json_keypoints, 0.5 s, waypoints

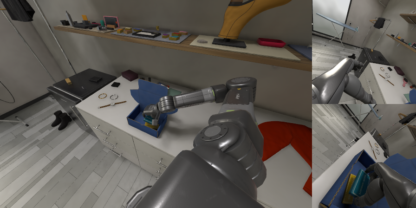R 376 -348 872, 5 -16 -99, 95 30 0, 54, tips 15 1 125, 15 93 125, 6 45 62, -10 43 56, -22 42 50. L 444 187 1111, 30 -83 -48, -93 -36 3, 96, tips 15 12 123, 21 -106 124, 4 -106 125, -13 -107 122, -28 -104 102. Base. Head -46 43. Camera 60 -60 1411, 50 -53 -69, -71 -70 2
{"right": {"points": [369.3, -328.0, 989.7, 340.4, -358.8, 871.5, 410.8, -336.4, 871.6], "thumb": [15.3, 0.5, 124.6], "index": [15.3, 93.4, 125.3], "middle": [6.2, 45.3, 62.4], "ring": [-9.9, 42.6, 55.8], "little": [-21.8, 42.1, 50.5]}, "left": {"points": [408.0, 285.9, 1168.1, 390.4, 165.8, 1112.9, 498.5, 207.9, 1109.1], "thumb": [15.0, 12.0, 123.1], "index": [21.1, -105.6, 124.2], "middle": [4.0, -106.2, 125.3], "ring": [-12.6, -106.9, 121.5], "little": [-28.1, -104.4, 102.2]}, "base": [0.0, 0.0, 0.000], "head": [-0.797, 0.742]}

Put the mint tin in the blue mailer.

{"right": {"points": [369.0, -328.4, 937.0, 347.7, -356.9, 818.8, 403.1, -339.3, 818.9], "thumb": [16.6, 15.5, 125.0], "index": [15.9, 78.4, 126.3], "middle": [6.2, 44.6, 63.1], "ring": [-10.5, 42.1, 56.3], "little": [-21.4, 42.1, 50.5]}, "left": {"points": [408.1, 285.9, 1167.9, 390.7, 165.8, 1112.9, 498.7, 207.9, 1109.0]}, "base": [0.1, -0.1, 0.000]}
